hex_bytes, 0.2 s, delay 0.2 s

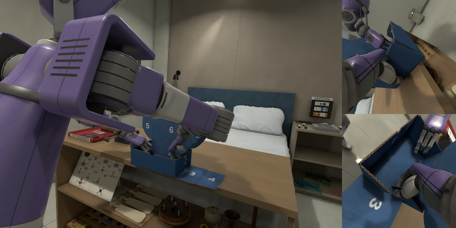R 74 362 866, 42 91 0, -80 38 46, 0, tips 18 39 124, 21 53 121, 5 48 115, -8 108 120. L -126 368 961, 34 86 38, -87 14 47, 25, tips 12 -38 125, 20 -95 127, 4 -60 124, -12 -77 122. Base. Camera 1192, 1 15 99, 100 -6 0

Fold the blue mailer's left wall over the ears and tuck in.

800800800800800800FFF8008008008008008008008008008008008008008008008067F67FFE138008008008017F07FF800800800800800800800800800
